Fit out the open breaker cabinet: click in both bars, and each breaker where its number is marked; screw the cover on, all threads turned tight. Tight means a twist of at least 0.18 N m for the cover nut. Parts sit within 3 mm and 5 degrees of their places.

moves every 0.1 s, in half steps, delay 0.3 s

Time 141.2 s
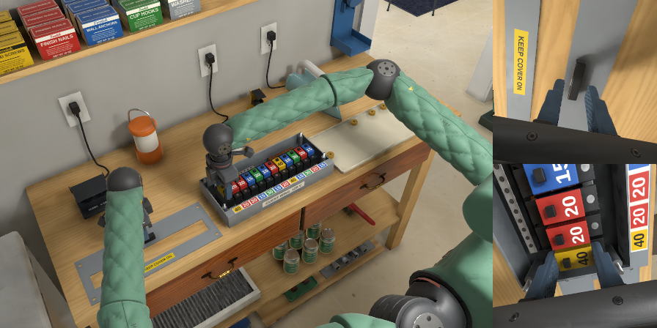C546 R481756464500600500555500416041e599687510 L424759428500600500446500584028e459705306

R504512501 L502518501
R504500499500502500510 L502538501
R504498499500502500508 L502542499
L504530499501500502478
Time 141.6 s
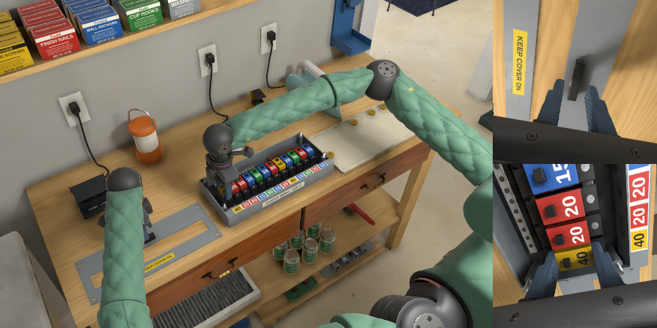C546 R481756464500600500555500416041e599688510 L424759428500600500446500584028e459705307

L506514498
R504496499500500500500 L506500498
hold
hold
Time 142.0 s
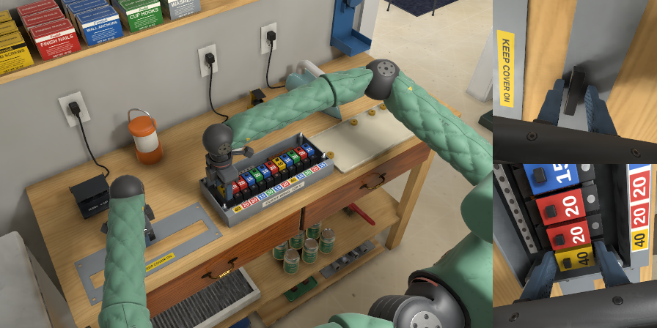C546 R481756464500600500554500416049e599687510 L424768428500600500446500584014e458708306

R504496499
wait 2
R504492499
R504472499
R507450504500498500489e497484488 L502492499
R532436524500490500500 L502470499
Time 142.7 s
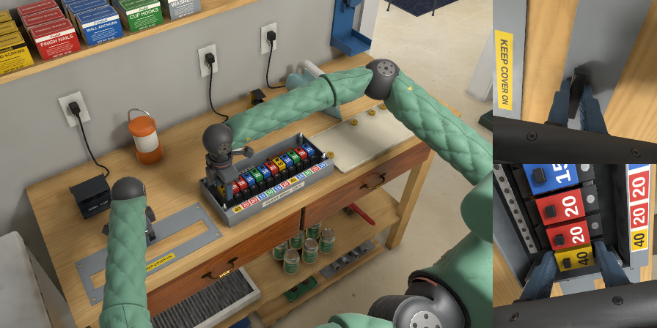C546 R481756464500600500554500416049e599687510 L424768428500600500446500584014e458708306

R561438544501480502500 L504440499e500480513
R588460565501472502500 L506404500
R602484576500468500500 L510384505
R606498581499466498500 L532400524
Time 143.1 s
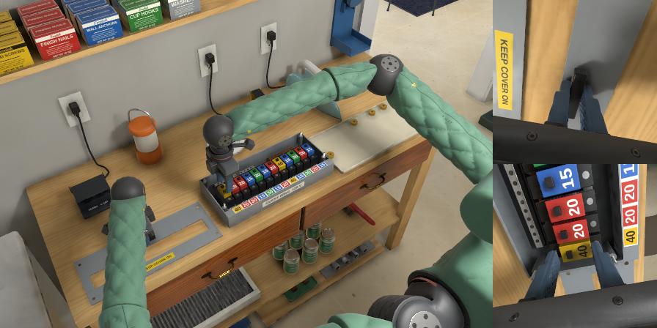C546 R485746467500600500558500419038e607681513 L423765428500600500446500584014e459706306

R603500580499464498500 L559428545e495460547
R605500579499464498500 L583460563e494458558
R607498579500464500500 L596482571e493462569
R605496579500464500500 L604494575e493466575
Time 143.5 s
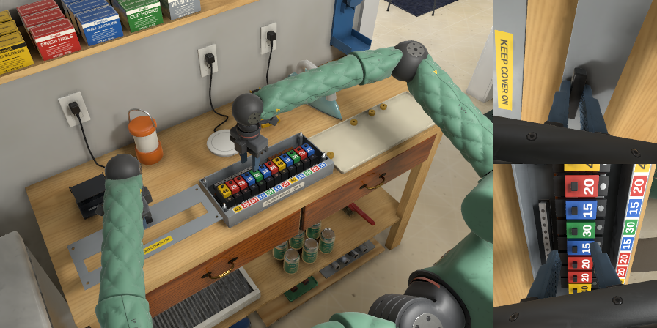C546 R506743484500600500576501435038e629682528 L428745432499600500446499584014e459699310

R605496579499464498500 L604494575499500498500e494466579
R608498581499464498500 L606494577e497464587
R605500579500464500500e600526529 L604496577e498466592
R605498579500466500500e599526523 L604496575e501466596
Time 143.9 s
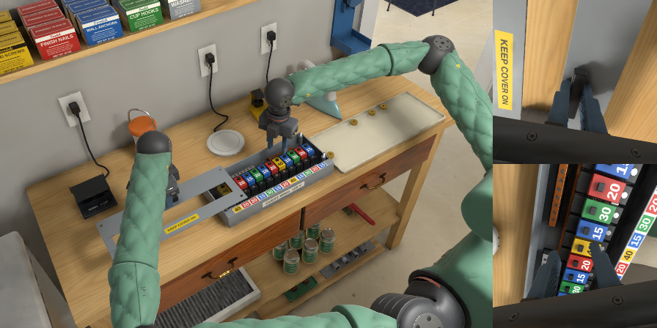C546 R528743501499600500591501458038e653686539 L448742447499600500446499584014e458691323

R606496581502466499500e602528520 L604494575e507466600
R605496579502464499500e598530515 L604494575e510466603
R607496579499464498500e599532510 L604494577e514468609
R608498581499464498500e597532504 L604494577e517470612
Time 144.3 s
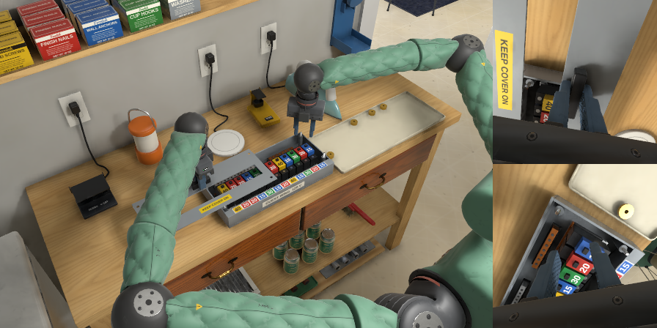C546 R550743519499600500599501483038e678691544 L470742464500600500445500584014e459683340

R605500579500464500500e594532501 L602496576e523474612
R603498578500464500500e591532496 L599498573e524478610
R603506578500466500500e588534493 L593504568e526484607
R588534565502470499500 L562518546e517500578
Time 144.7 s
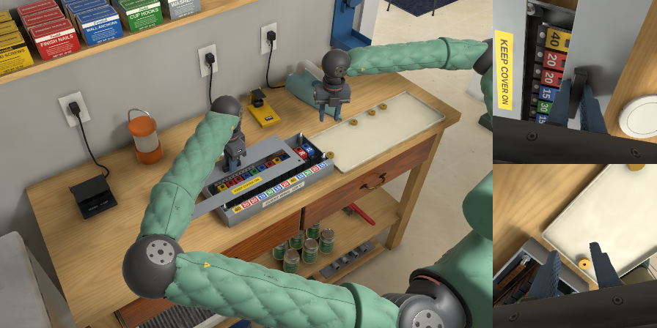C546 R572743536500600500599500510038e702696545 L492742481500600500445500584014e462676360

R569562550502476499500 L530530522e507512550
R539568526501486498500 L507522504
R513554509
R502530499
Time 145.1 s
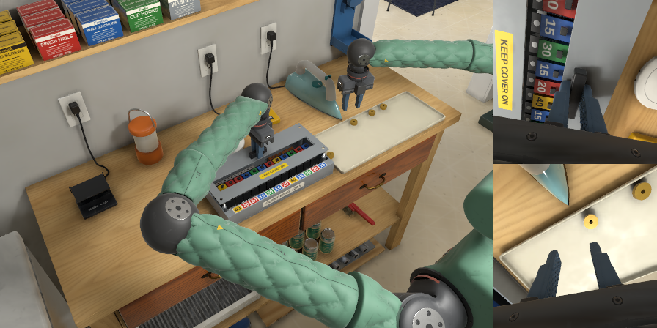C546 R593749552499600500594501534038e720704543 L508746493500600500445500584014e466674375

R501506498500500500500
hold
hold
hold
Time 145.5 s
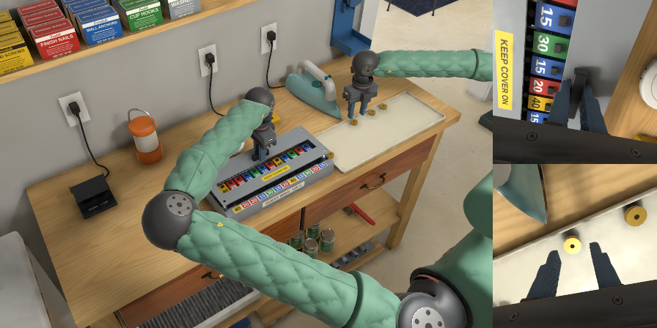C546 R596759555500600500593500538038e723708543 L509748494500600500446500584014e466674376

hold
R497496497
R494496495 L496496495
R494496495
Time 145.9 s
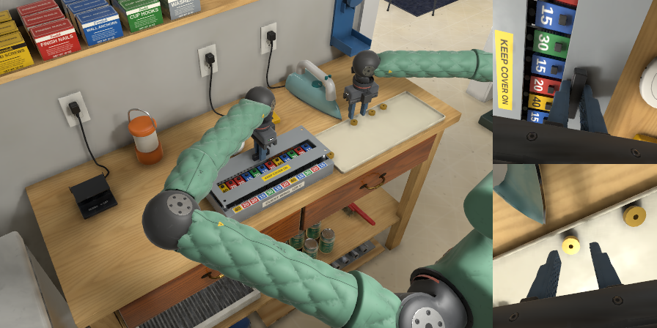C546 R596759555500600500593500538038e723708543 L509748494500600500446500584014e466674376

hold
hold
hold
L501496498
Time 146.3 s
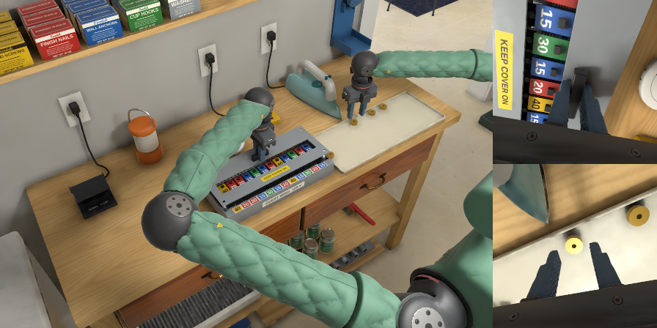C546 R595759554500600500593500538038e722708543 L508748494500600500446500584014e466674375

L500500500
L500504500
L499506498
L499506498
L499506498
L501506496
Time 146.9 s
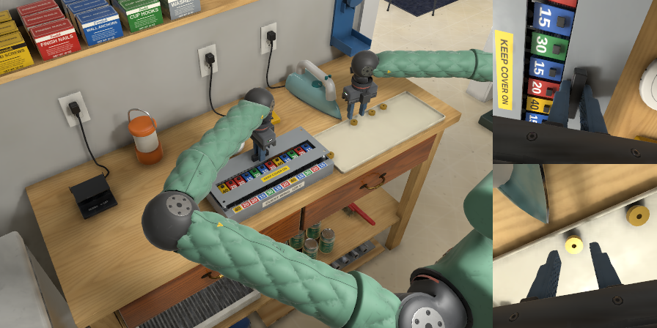C546 R595759554500600500593500538038e722708543 L508750494500600500446500584014e466675376

L501506496
L499506498
L499508498
L501508496
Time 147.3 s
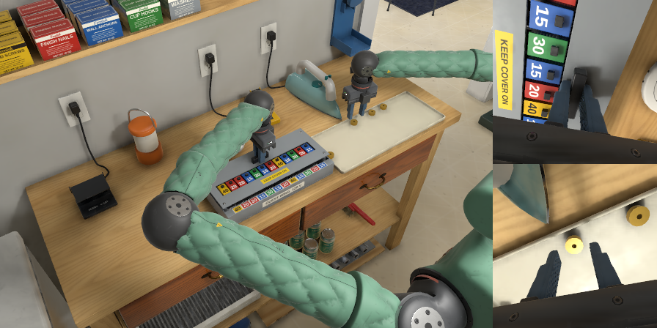C546 R595759554500600500593500538038e722708543 L508752494500600500446500584014e465676376

L501506496
L501506498
hold
hold
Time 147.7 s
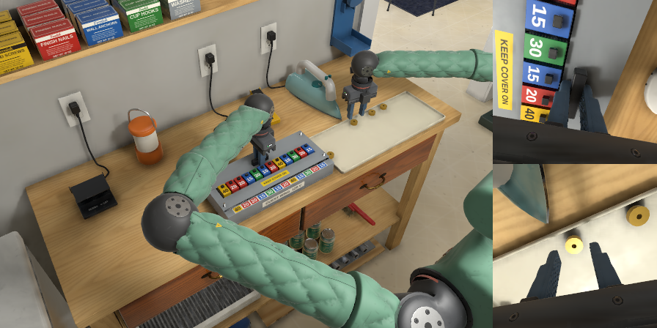C546 R595759554500600500593500538038e722708543 L508755494500600500446500584014e465678376

L499496498
hold
hold
hold
hold
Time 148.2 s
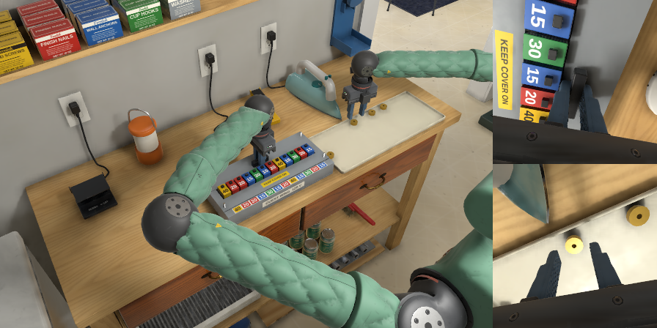C546 R595759554500600500593500538038e722708543 L508755494500600500446500584014e465678377

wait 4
R496516495 L501498498500500500510
R496536493 L501498498500500500508
R496540495
R499530496501500502478
R501516496
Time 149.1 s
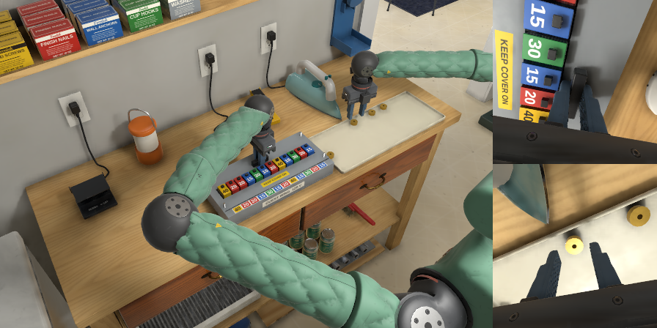C546 R595762554500600500593500538038e721709544 L508755494500600500446500584014e465678377

hold
L501496496
R499496498
hold
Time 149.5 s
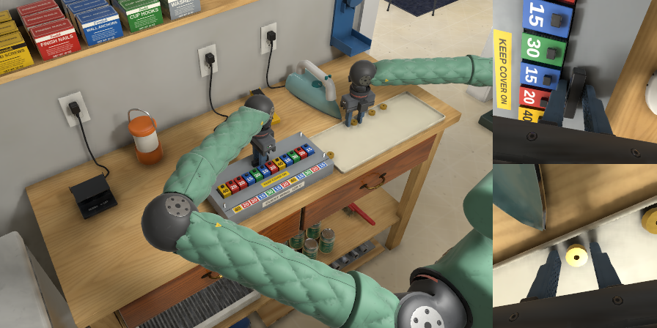C546 R595768554500600500593500538025e722712544 L508755494500600500446500584021e465678377

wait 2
L501494496
L500480494
L495462491500500500515
L471444473
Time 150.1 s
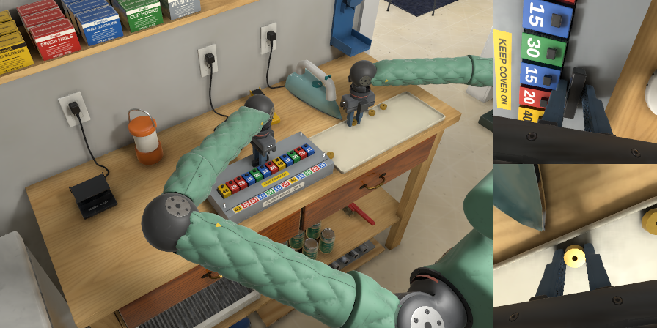C546 R595768554500600500593500538024e722712544 L508755494500600500446500584021e465678377

R501492496 L442442453e490500451
R498470494 L414458430e480512427
R499444496 L396484423e477528421
R498418499 L389500420e477538421
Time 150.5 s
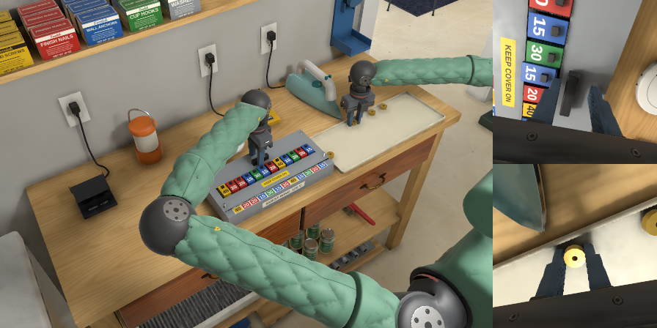C546 R595767554499600500593501538024e722712544 L502746490500600500445499584036e464676369

R493404498 L392502424e481536422
R468408483499504498500 L392500424e485534423
R438430460499510498500 L391498420e488538424
R410462443500514500500 L391498420e492536431
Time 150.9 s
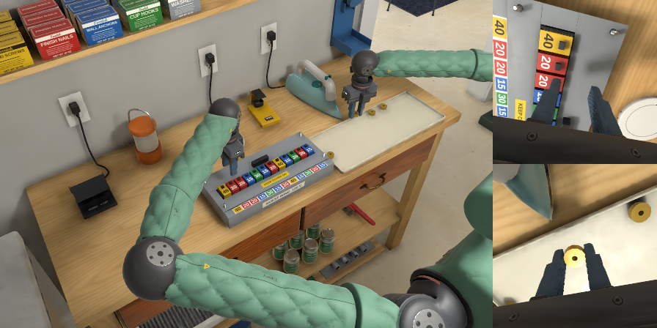C546 R594752553499600500593501538024e721706543 L480745473500600500446500584036e459682348

R395486435500516500500e389476512 L391498420e495534435
R393498434500516500500e382480510 L393496421e497532442
R392498432501516502500e378484505 L393494421e499532446
R395498435501516502500e381490500 L396494425e500528456
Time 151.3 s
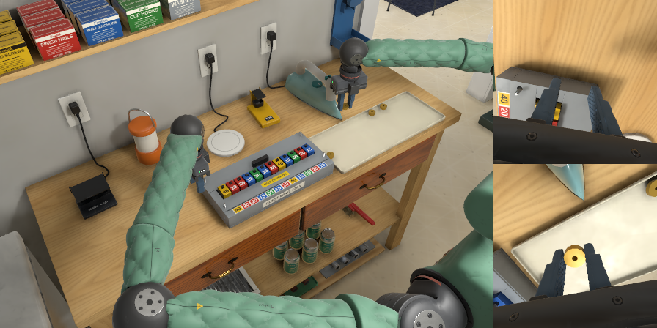C546 R577743543500600500596500529024e703698545 L456745457500600500446500584036e457690329

R395500433501518502500e375490495 L396492423e501528460
R395498433501518502500e376492489 L398492424e500524466
R392498432501516502500e372492484 L401492427e501520475
R395498435500516500500e375496479 L423494444e500514487
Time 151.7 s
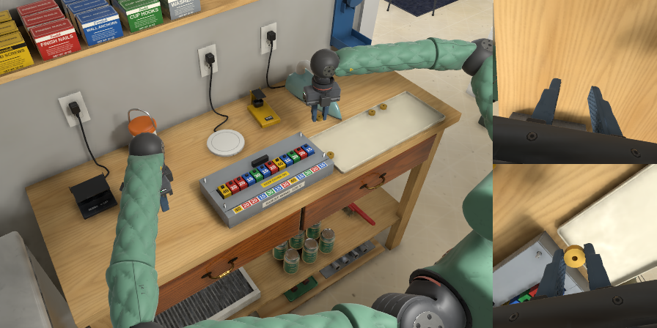C546 R553743529501600500599499517024e679694545 L432745440500600500446500584036e458697316

R395500435500516500500e373498473 L449494461e499508498
R393502436501516502500e373500467 L475494480
R396502437501516502500e378502461
R395502433499516502500e374504454 L504494499
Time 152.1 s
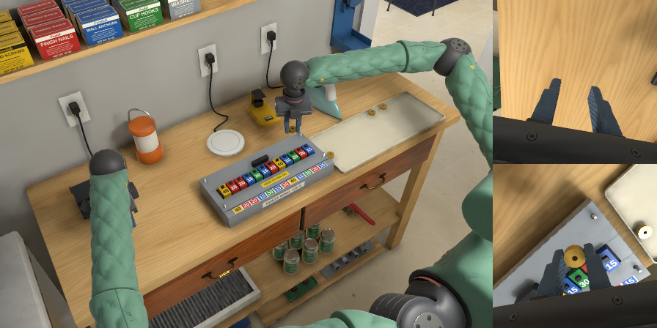C546 R529744514501600500600499504024e654691540 L415744427500600500446500584036e459701308

R395504435501516502500e378506449
R395502433501516502500e378508442 L504496499
R395504433501516502500
R393504434501518502500
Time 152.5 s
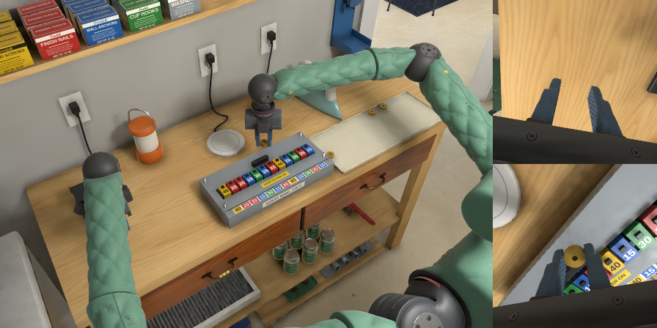C546 R506745500501600500600499492024e630690531 L414744426500600500446500584036e459701308

R395504435501516502500
R398502437501516502500
R403502439501516502500
R426502453501512502500
